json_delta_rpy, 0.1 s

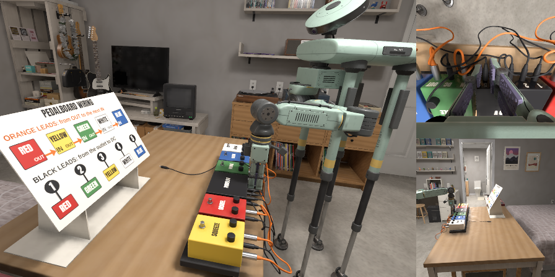R 544 412 825, 0 0 -100, 26 97 0, 15. Base. Camera 773 1084 1216, -9 -94 -33, -100 8 5

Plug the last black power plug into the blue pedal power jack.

{"arm": {"position": {"x": -1.1, "y": 0.1, "z": 9.5}}}
